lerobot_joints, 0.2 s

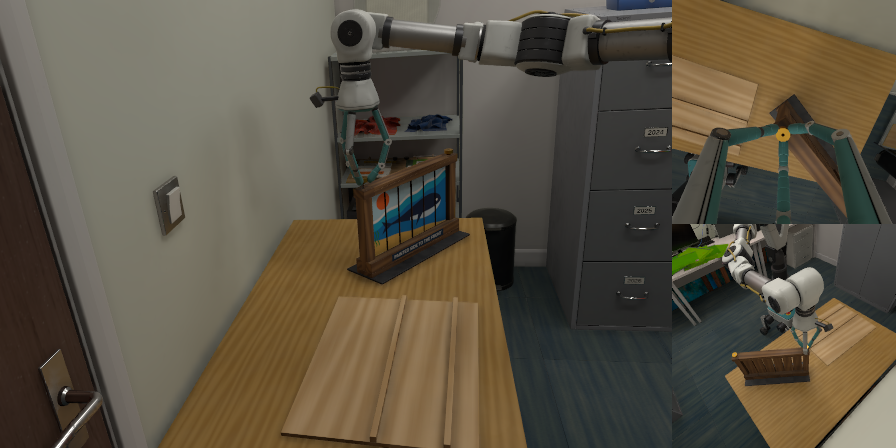R joints 84 53 -62 44 -109 100 -78, 649 -535 232, 0 0 -100, -41 -91 0, 16, tips 0 -15 199, 12 6 199, -12 6 199. Torso joints 317. Base. Camera 679 574 595, 3 -92 -38, -100 0 -8
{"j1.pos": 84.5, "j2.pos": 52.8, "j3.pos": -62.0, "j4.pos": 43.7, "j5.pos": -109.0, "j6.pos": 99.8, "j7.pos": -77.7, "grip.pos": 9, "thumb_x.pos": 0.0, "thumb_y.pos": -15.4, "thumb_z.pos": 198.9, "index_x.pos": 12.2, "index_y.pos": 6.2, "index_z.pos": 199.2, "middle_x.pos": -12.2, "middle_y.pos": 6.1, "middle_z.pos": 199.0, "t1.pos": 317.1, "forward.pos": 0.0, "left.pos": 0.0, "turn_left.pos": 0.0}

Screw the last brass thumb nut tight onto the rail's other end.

{"j1.pos": 84.6, "j2.pos": 52.7, "j3.pos": -62.8, "j4.pos": 43.5, "j5.pos": -108.7, "j6.pos": 99.4, "j7.pos": -91.0, "grip.pos": 1, "thumb_x.pos": 0.0, "thumb_y.pos": -2.0, "thumb_z.pos": 194.7, "index_x.pos": -3.3, "index_y.pos": -5.0, "index_z.pos": 192.3, "middle_x.pos": 3.1, "middle_y.pos": -5.3, "middle_z.pos": 192.1, "t1.pos": 317.1, "forward.pos": 0.1, "left.pos": 0.0, "turn_left.pos": 0.0}
